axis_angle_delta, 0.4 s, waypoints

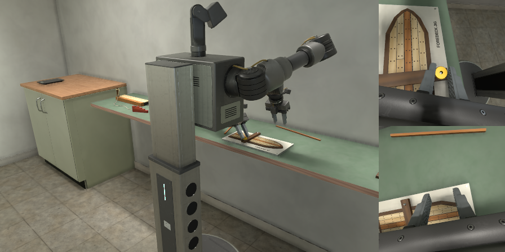R 493 -130 125, 38 2 -92, 7 -100 0, 42. L 354 -13 52, -17 -66 -73, -97 24 0, 23. Base. Camera -844 -924 651, 63 70 -34, 74 -68 -4

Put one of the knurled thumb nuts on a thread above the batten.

right position: 0.0 -0.1 0.0
left position: 0.1 0.0 -0.1; rotation: -0.01 -0.02 -1.00 21.2; gripper: 4.2
base: 0.0 0.0 0.0
